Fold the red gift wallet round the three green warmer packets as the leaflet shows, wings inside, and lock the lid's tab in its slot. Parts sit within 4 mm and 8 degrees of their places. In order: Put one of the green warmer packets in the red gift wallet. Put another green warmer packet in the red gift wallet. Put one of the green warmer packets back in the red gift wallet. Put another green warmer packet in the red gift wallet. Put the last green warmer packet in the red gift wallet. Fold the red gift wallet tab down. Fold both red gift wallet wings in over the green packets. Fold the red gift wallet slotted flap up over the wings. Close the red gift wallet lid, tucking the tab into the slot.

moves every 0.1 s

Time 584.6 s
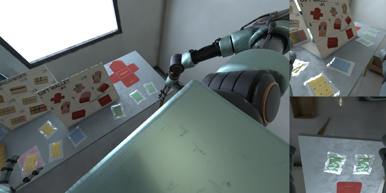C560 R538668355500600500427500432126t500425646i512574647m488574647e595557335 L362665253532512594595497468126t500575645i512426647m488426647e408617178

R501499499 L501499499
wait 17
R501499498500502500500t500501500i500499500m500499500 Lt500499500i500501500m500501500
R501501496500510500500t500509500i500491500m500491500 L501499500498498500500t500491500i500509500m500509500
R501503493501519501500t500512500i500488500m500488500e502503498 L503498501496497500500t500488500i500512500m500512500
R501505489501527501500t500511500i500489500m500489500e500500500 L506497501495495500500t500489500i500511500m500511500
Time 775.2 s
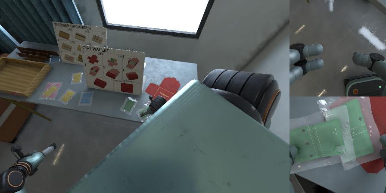C560 R511691330492596527593497536126t500427645i512571646m488574645e573624261 L382657266470582549586500551040t500529630i512472631m488472631e444630176

Rm500493501
Rm500493502
Rt500502501m500498501
hold
hold
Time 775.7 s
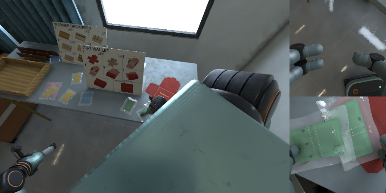C560 R511691330492596527593498536125t500429646i512571646m488571646e572624260 L382657266470582549586500551040t500529630i512472631m488472631e444630176

Rm500499501
hold
hold
Rm500498501
Rt500501500
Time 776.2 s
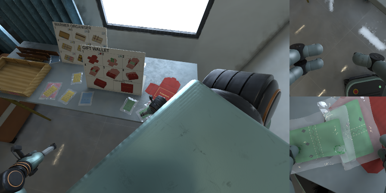C560 R511691330492596527593498536125t500429646i512571646m488571646e573624260 L382657266470582549586500551040t500529630i512472631m488472631e444630176

hold
hold
hold
Rm500498501
hold
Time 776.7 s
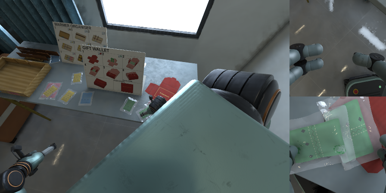C560 R511691330493596527593497536125t500428645i512571646m488571646e572624260 L382657266470582549586500551040t500529630i512472631m488472631e444630176

hold
Rm500498501
R502501500
R502497499
R502491500t500502501m500500501
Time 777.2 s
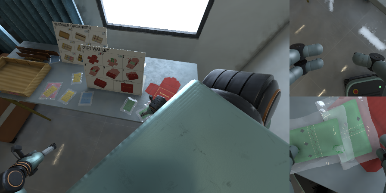C560 R511690330493596527593497536124t500429646i512571646m488569647e572624260 L382657266470582549586500551040t500529630i512472631m488472631e444630175

R501487500
R501488500498498499500t500508500i500491500m500493499
R500491500496497499500t500511499i500488500m500490499
R501494502493494498500t500510499i500488500m500491499
R502497503490492496500t500507500i500489500m500490500
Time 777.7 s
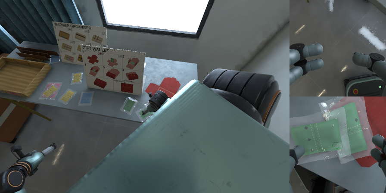C560 R512686330494598519591497542102t500440646i512559647m488560647e575624265 L382657266470582549586500551040t500529630i512472631m488472631e444630175

R502499504489491495500t500505500i500488500m500489500
R502499504488490495500t500505500i500488500m500489500
R502499503489491495500t500506500i500488497m500489500
R501499502492493496500t500507500i500490494m500489495
R500499501495496498500t500508500i500494496m500493497
